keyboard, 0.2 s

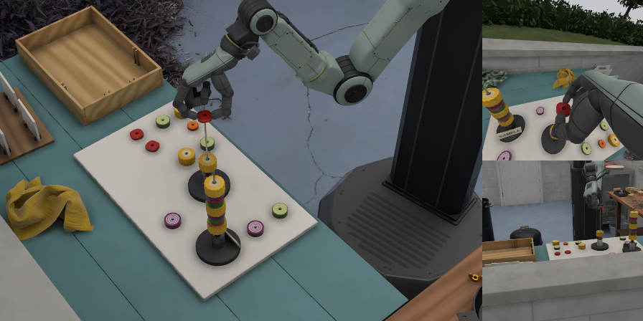R -102 1275 1278, 1 91 -42, -100 0 -1, 16, tips 23 31 129, 23 79 131, 8 53 80, -14 51 71. Camera 2275, -1 74 67, 100 1 0

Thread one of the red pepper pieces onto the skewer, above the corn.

> f38 x3
